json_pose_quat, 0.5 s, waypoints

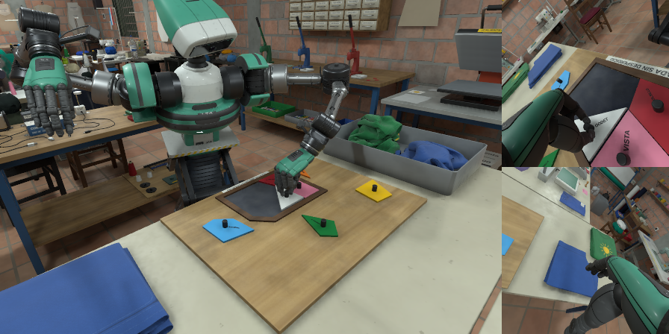R 410 -377 314, 0 0 -100, 100 0 0, 96, tips 15 -12 123, 21 106 124, 4 106 125, -13 107 122, -28 104 102. L 478 132 39, 0 -3 -100, 1 100 -3, 2, tips 15 -34 124, 16 -58 126, 6 -44 63, -10 -42 56, -22 -41 51. Camera 1166 -251 511, -83 33 -44, 38 92 -3
{"right": {"position": [0.410, -0.377, 0.314], "rotation": [0.000, -0.707, -0.707, 0.000], "gripper": 0.096, "thumb": [0.015, -0.012, 0.123], "index": [0.021, 0.106, 0.124], "middle": [0.004, 0.106, 0.125], "ring": [-0.013, 0.107, 0.122], "little": [-0.028, 0.104, 0.102]}, "left": {"position": [0.478, 0.132, 0.039], "rotation": [0.001, 0.003, 1.000, -0.017], "gripper": 0.002, "thumb": [0.015, -0.034, 0.124], "index": [0.016, -0.058, 0.126], "middle": [0.006, -0.044, 0.063], "ring": [-0.010, -0.042, 0.056], "little": [-0.022, -0.041, 0.051]}}

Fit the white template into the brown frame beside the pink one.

{"left": {"position": [0.480, 0.138, 0.036], "gripper": 0.000, "thumb": [0.015, -0.036, 0.123], "index": [0.016, -0.056, 0.125], "middle": [0.006, -0.045, 0.063], "ring": [-0.011, -0.042, 0.056], "little": [-0.021, -0.041, 0.051]}}
